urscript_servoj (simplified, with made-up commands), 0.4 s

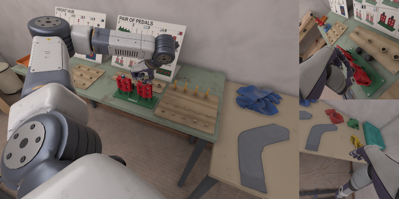R joints 62 101 -41 120 -89 71 -156, 425 -441 254, 0 0 -100, 100 0 0, 96, tips 15 -12 123, 21 106 124, 4 106 125, -13 107 122, -28 104 102. L joints 111 72 -117 115 68 -109 137, 437 458 115, 0 0 -100, 15 -99 0, 1, tips 19 -36 106, 18 -59 108, 6 -44 68, -10 -40 61, -21 -40 55. Torso joints 678. Base. Head 47 46. Camera 104 58 535, 47 51 -72, 74 -68 0
right: servoj([1.0813, 1.7618, -0.7241, 2.1003, -1.5593, 1.2416, -2.7199])
right: rq_move(0)
right: set_thumb([0.015, -0.012, 0.123])
right: set_index([0.021, 0.106, 0.124])
right: set_middle([0.004, 0.106, 0.125])
right: set_ring([-0.013, 0.107, 0.122])
right: set_little([-0.028, 0.104, 0.102])
left: servoj([1.9444, 1.2653, -2.0478, 2.0045, 1.1927, -1.9032, 2.3896])
left: rq_move(253)
left: set_thumb([0.019, -0.036, 0.106])
left: set_index([0.018, -0.059, 0.108])
left: set_middle([0.006, -0.044, 0.068])
left: set_ring([-0.010, -0.040, 0.061])
left: set_little([-0.021, -0.040, 0.055])
set_torso([0.678])
set_base([0.000, 0.000, 0.0000])
set_head([0.8277, 0.8000])

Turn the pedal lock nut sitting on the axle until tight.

right: servoj([1.0806, 1.7573, -0.7214, 2.0993, -1.5624, 1.2460, -2.7180])
left: servoj([1.9605, 1.5776, -2.0104, 2.2079, 0.8981, -1.4768, 1.5084])
left: rq_move(255)
left: set_thumb([0.022, -0.064, 0.083])
left: set_index([0.026, -0.029, 0.084])
left: set_middle([0.006, -0.044, 0.064])
left: set_ring([-0.010, -0.041, 0.057])
left: set_little([-0.021, -0.040, 0.052])
set_base([0.000, 0.000, 0.0003])
